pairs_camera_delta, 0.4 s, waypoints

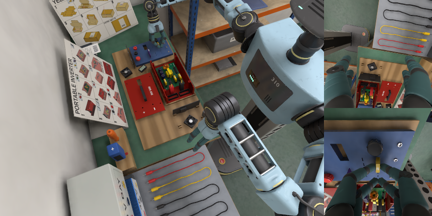R -17 -373 1118, 19 71 68, 93 -35 10, 7, tips 19 -12 131, 19 12 132, -19 7 131, -19 -7 131. L 164 97 680, 7 43 90, -86 48 -17, 112, tips 19 66 131, 19 -66 131, -19 -66 131, -19 66 131. Base. Camera 896, -6 -43 -90

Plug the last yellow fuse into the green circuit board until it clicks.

R: position x=-1 y=-8 z=-18 grip=-7 thumb thumb_x=+0 thumb_y=+17 thumb_z=-8 index index_x=+0 index_y=-25 index_z=-13 middle middle_x=+0 middle_y=-20 middle_z=-13 ring ring_x=+0 ring_y=+21 ring_z=-13 | L: position x=+0 y=+0 z=+0 | base forward=+0 left=+0 turn_left=+0.0
